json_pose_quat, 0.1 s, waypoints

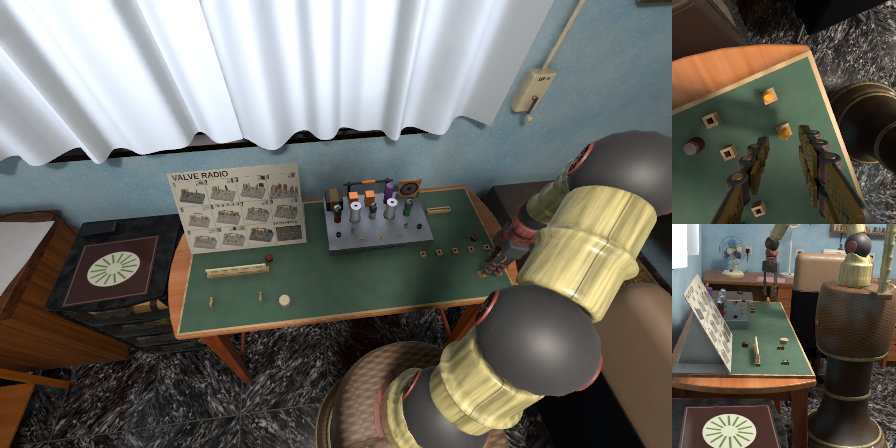R 367 -426 92, 0 1 -100, -89 45 0, 37. Base. Camera 45 169 960, 56 -13 -82, -23 -97 0
{"arm": {"position": [0.367, -0.426, 0.092], "rotation": [0.004, -0.526, 0.851, 0.002], "gripper": 0.037}, "base": [0.000, 0.000, 0.000]}

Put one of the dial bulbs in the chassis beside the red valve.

{"arm": {"position": [0.366, -0.427, 0.079], "rotation": [0.000, -0.530, 0.848, -0.001]}, "base": [0.001, 0.000, 0.000]}
